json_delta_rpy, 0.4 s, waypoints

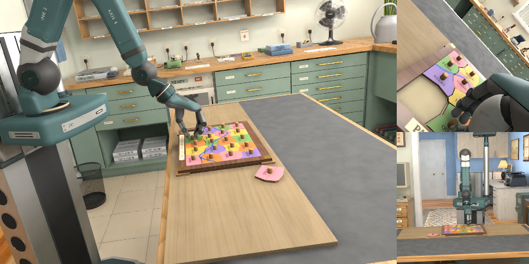R 453 150 45, 2 -4 -100, 92 38 0, 11, tips 15 33 124, 24 59 126, 7 60 125. Camera 814 -698 377, -35 87 -34, 94 33 -12

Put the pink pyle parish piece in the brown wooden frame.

{"arm": {"position": {"x": 52.7, "y": -38.6, "z": 20.7}, "rotation": {"roll": 0.6, "pitch": 0.0, "yaw": -7.3}, "grip": 0.13, "thumb": {"thumb_x": 0.1, "thumb_y": -0.7, "thumb_z": 0.0}, "index": {"index_x": 0.0, "index_y": 2.6, "index_z": -0.1}, "middle": {"middle_x": 0.0, "middle_y": 0.8, "middle_z": 0.1}}}
